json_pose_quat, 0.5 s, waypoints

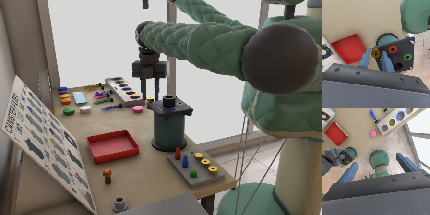R 609 -123 458, 0 0 -100, -9 -100 0, 110. L 617 166 168, 0 0 -100, -97 26 0, 32. Base. Camera 674 1056 481, -10 -92 -37, -99 11 -1
{"right": {"position": [0.609, -0.123, 0.458], "rotation": [0.002, -0.999, 0.043, -0.001], "gripper": 0.110}, "left": {"position": [0.617, 0.166, 0.168], "rotation": [0.001, 0.610, -0.793, 0.001], "gripper": 0.032}, "base": [0.000, 0.000, 0.000]}

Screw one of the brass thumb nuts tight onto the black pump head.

{"left": {"rotation": [0.001, 0.939, -0.345, 0.001]}}
